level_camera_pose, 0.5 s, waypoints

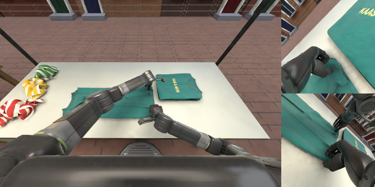R 78 616 262, -1 100 9, -8 -9 99, 22, tips 15 28 124, 21 63 126, 4 65 125, -12 64 121, -28 65 109. L 68 617 503, -1 100 -8, -7 -8 -99, 22, tips 15 -26 125, 21 -65 125, 4 -62 125, -12 -63 122, -28 -65 109. Base. Head 0 54. Camera 1433, 0 81 58, 100 0 0
R520654315499600509492491599022t500500500i500500500m500500500r500500500l500500500 L517654376499600492493492401022t500500500i500500500m500500500r500500500l500500500 B500500500 E500500

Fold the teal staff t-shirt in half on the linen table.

R520654315499600508492491599000t499508500i500488500m500491500r500492500l500490500 L517654376499600492493492401000t500495499i500510500m500510500r500510500l500510500 E499500
